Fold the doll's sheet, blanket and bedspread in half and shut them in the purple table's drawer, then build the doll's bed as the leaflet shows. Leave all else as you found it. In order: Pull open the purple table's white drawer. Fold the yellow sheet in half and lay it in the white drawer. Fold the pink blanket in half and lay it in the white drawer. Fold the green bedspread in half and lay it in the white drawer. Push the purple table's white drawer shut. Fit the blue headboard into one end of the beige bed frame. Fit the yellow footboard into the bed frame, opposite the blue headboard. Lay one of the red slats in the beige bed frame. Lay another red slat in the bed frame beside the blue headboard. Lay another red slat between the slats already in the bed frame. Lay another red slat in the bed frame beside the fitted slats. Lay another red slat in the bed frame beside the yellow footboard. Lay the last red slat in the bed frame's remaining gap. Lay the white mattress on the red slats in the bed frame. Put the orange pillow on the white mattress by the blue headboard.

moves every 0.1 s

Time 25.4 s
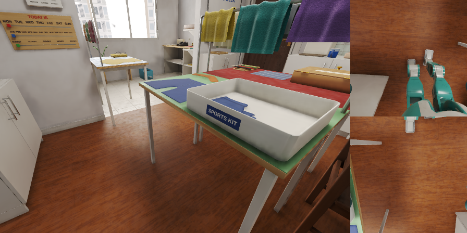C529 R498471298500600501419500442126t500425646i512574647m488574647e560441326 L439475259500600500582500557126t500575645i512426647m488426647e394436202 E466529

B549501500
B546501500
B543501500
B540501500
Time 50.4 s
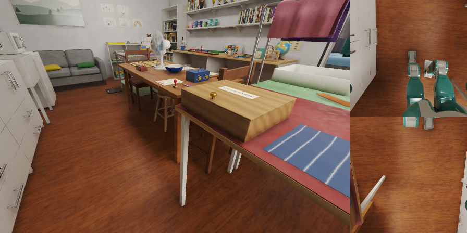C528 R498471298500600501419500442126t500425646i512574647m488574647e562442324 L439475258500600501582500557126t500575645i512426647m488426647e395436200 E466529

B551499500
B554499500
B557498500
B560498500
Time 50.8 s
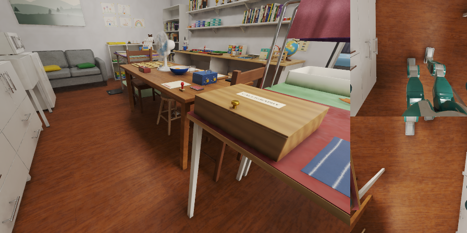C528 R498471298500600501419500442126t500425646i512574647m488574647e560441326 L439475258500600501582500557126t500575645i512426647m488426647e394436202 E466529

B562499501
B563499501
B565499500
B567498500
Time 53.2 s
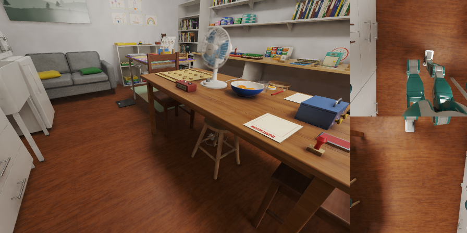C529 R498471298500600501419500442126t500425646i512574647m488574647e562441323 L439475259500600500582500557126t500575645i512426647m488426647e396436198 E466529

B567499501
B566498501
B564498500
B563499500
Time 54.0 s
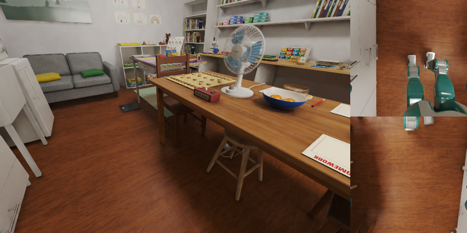C529 R498471298500600501419500442126t500425646i512574647m488574647e562441324 L439475259500600500582500557126t500575645i512426647m488426647e396436199 E466529

B549499500
B547499501
B544499501
B541499500
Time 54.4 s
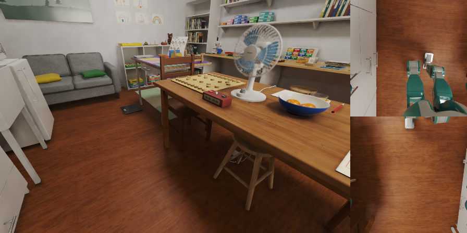C529 R498471298500600501419500442126t500425646i512574647m488574647e562441324 L439475259500600500582500557126t500575645i512426647m488426647e395436200 E466529

B537499500
B534499500
B531499500
B527499500
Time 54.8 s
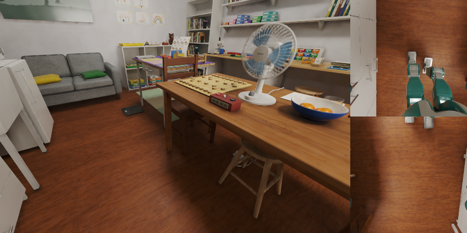C528 R498471298500600501419500442126t500425646i512574647m488574647e561441325 L439475258500600500582500557126t500575645i512426647m488426647e395436200 E466529

B524499500
B520500500
B517500500
B513500500
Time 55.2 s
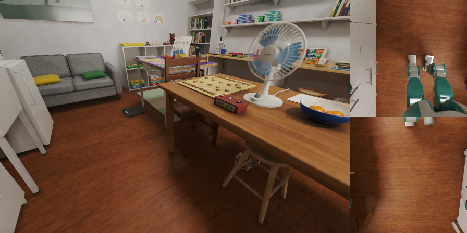C528 R498471298500600501419500442126t500425646i512574647m488574647e561441326 L439475258500600500582500557126t500575645i512426647m488426647e395436201 E466529

B509500500
B505500500
B503500500
B503500500
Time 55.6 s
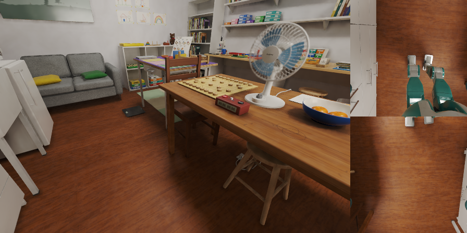C528 R498471298500600501419500442126t500425646i512574647m488574647e560441326 L439475258500600500582500557126t500575645i512426647m488426647e394436202 E466529

B505500500
B508500500
B512500500
B516500500
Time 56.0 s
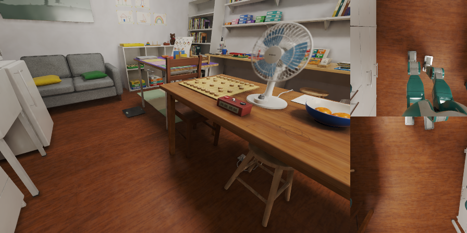C528 R498471298500600501419500442126t500425646i512574647m488574647e561442326 L439475258500600501582500557126t500575645i512426647m488426647e394436201 E466529

B520500500
B524500500
B527500500
B530500500
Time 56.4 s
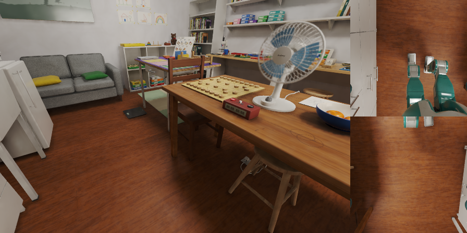C528 R498471298500600501419500442126t500425646i512574647m488574647e561441325 L439475258500600501582500557126t500575645i512426647m488426647e395436201 E466529

B532500500
B536500501
B539500501
B543500500
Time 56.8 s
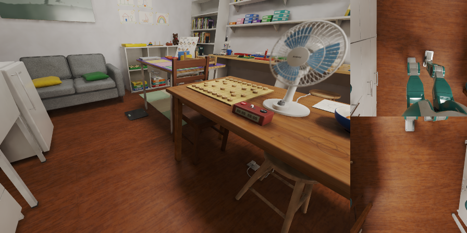C528 R498471298500600501419500442126t500425646i512574647m488574647e561441324 L439475258500600501582500557126t500575645i512426647m488426647e395436200 E466529

B545500500
B548500500
B550500500
B553500500
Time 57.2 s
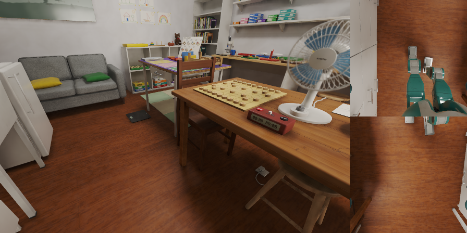C528 R498471298500600501419500442126t500425646i512574647m488574647e562442324 L439475258500600501582500557126t500575645i512426647m488426647e396436200 E466529

B556500500
B559500500
B561500500
B563500500
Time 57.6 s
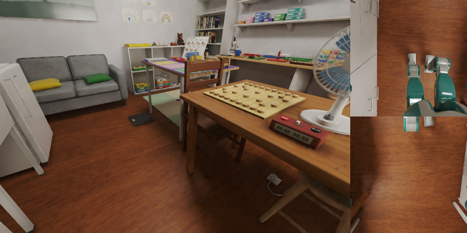C528 R498471298500600501419500442126t500425646i512574647m488574647e562441323 L439475259500600500582500557126t500575645i512426647m488426647e396436199 E466529

B565500500
B567500500
B568500501
B570500501
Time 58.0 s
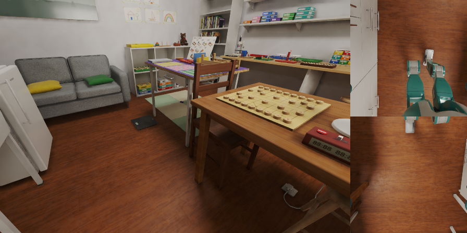C528 R498471298500600501419500442126t500425646i512574647m488574647e563441323 L439475258500600501582500557126t500575645i512426647m488426647e396436199 E466529

B571500500
B573500500
B574500500
B575500500
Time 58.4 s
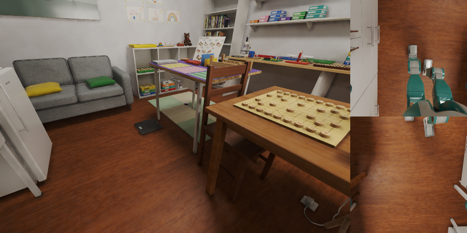C528 R498471298500600501419500442126t500425646i512574647m488574647e563441323 L439475258500600501582500557126t500575645i512426647m488426647e396436198 E466529

B576500500
B577500500
B577500500
B577500501
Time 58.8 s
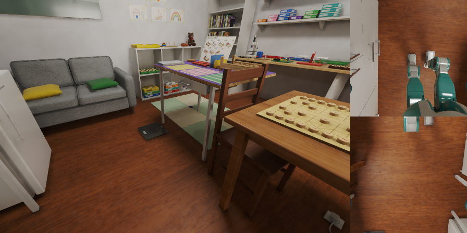C528 R498471298500600501419500442126t500425646i512574647m488574647e560441326 L439475259500600500582500557126t500575645i512426647m488426647e394436202 E466529

B578500501
B577500500
B577500500
B577500500
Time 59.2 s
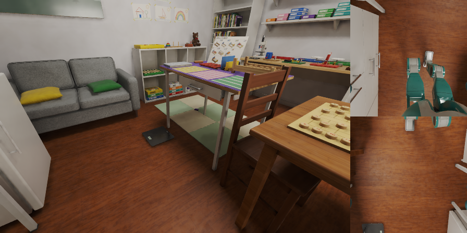C528 R498471298500600501419500442126t500425646i512574647m488574647e563441323 L439475258500600500582500557126t500575645i512426647m488426647e396436198 E466529

B576500500
B576500500
B575500500
B574500500
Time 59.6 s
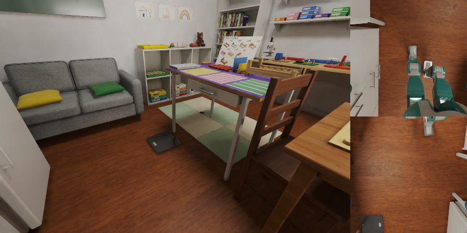C528 R498471298500600501419500442126t500425646i512574647m488574647e563441323 L439475258500600501582500557126t500575645i512426647m488426647e396436198 E466529

B573500500
B572500501
B570500501
B569500500
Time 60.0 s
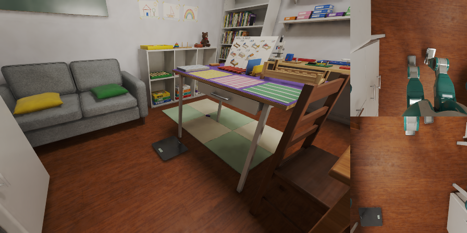C529 R498471298500600501419500442126t500425646i512574647m488574647e562441323 L439475259500600500582500557126t500575645i512426647m488426647e396436199 E466529

B567500500
B566500500
B563500500
B561500500
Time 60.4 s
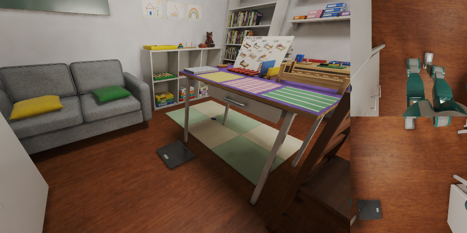C529 R498471298500600501419500442126t500425646i512574647m488574647e562441323 L439475259500600500582500557126t500575645i512426647m488426647e396436199 E466529

B559500500
B556500500
B553500500
B551500501
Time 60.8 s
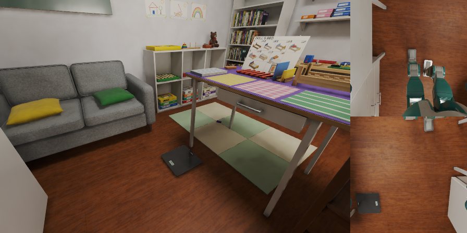C528 R498471298500600501419500442126t500425646i512574647m488574647e562441324 L439475258500600500582500557126t500575645i512426647m488426647e396436199 E466529

B549500501
B546500500
B543500500
B539500500
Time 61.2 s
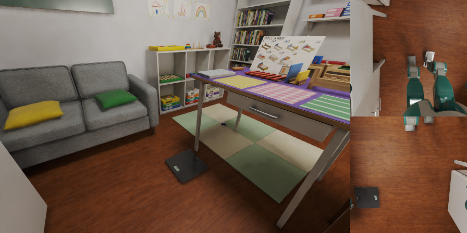C529 R498471298500600501419500442126t500425646i512574647m488574647e562441324 L439475259500600500582500557126t500575645i512426647m488426647e395436200 E466529

B536500500
B533500500
B530500500
B527500500
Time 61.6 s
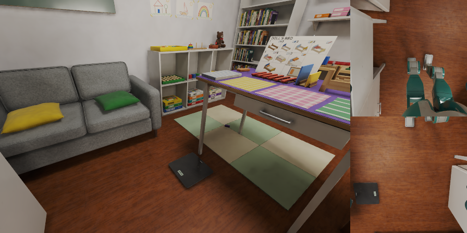C529 R498471298500600501419500442126t500425646i512574647m488574647e560441326 L439475259500600500582500557126t500575645i512426647m488426647e394436202 E466529

B524500500
B520500500
B516500500
B513500500
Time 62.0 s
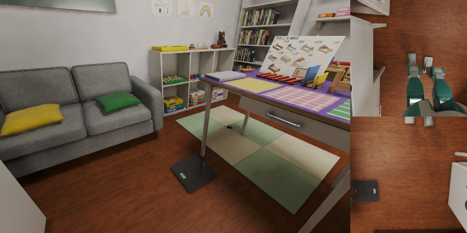C529 R498471298500600501419500442126t500425646i512574647m488574647e561441325 L439475259500600500582500557126t500575645i512426647m488426647e395436201 E466529

B509500500
B506500500
hold
B502501497
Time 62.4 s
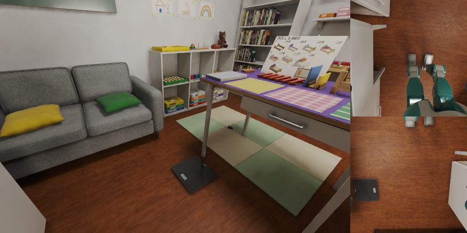C528 R498471298500600501419500442126t500425646i512574647m488574647e560441326 L439475259500600500582500557126t500575645i512426647m488426647e394436202 E466529

B505502491
B509504483
B513506476
B517507470
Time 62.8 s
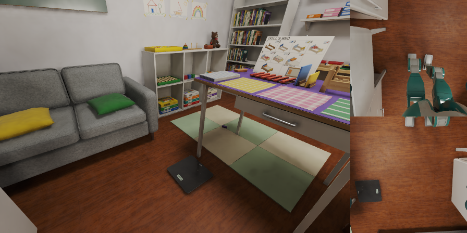C528 R498471298500600501419500442126t500425646i512574647m488574647e560441326 L439475259500600500582500557126t500575645i512426647m488426647e395436200 E466529

B520508463
B523509457
B527511451
B530512446
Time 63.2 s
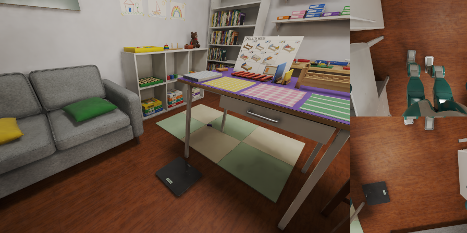C528 R498471298499600501419500442126t500425646i512574647m488574647e559442326 L439475258500600501582500557126t500575645i512426647m488426647e396436199 E466529

B533513441
B536514435
B538514431
B540515427
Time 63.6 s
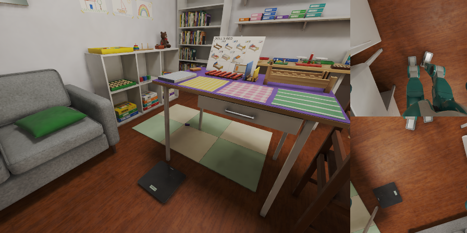C528 R498471298500600501419500442126t500425646i512574647m488574647e560441326 L439475258500600500582500557126t500575645i512426647m488426647e394436202 E466529

B542515424
B544516420
B546516418
B546517417
